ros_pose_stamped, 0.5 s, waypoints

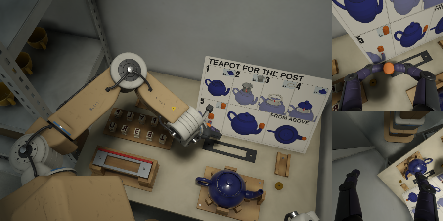R 369 -179 1125, 0 0 -100, 0 100 0, 126, tips 0 -74 146, 0 74 147. L 518 240 921, 57 19 -80, 31 -95 -1, 18, tips 0 20 129, 0 -15 130. Base. Camera 146 -128 1954, 24 42 -87, 83 -56 -4
right_pose: {position: {x: 0.3685, y: -0.1791, z: 1.1255}, orientation: {x: 0.000, y: -1.000, z: 0.000, w: 0.001}}
right_gripper: {position: 0.1261}
right_thumb: {thumb_x: 0.0000, thumb_y: -0.0744, thumb_z: 0.1461}
right_index: {index_x: 0.0000, index_y: 0.0736, index_z: 0.1467}
left_pose: {position: {x: 0.5185, y: 0.2396, z: 0.9208}, orientation: {x: -0.936, y: -0.150, z: -0.313, w: 0.053}}
left_gripper: {position: 0.0182}
left_thumb: {thumb_x: 0.0000, thumb_y: 0.0197, thumb_z: 0.1293}
left_index: {index_x: 0.0000, index_y: -0.0151, index_z: 0.1302}
base: {forward: 0.0000, left: 0.0000, turn_left: 0.000}

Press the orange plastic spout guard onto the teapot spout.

right_pose: {position: {x: 0.3686, y: -0.1794, z: 1.1256}, orientation: {x: 0.000, y: -1.000, z: 0.000, w: 0.000}}
left_pose: {position: {x: 0.5152, y: 0.0750, z: 0.9579}, orientation: {x: -0.939, y: 0.131, z: -0.314, w: -0.045}}
left_gripper: {position: 0.0035}
left_thumb: {thumb_x: 0.0000, thumb_y: 0.0102, thumb_z: 0.1246}
left_index: {index_x: 0.0000, index_y: -0.0006, index_z: 0.1226}
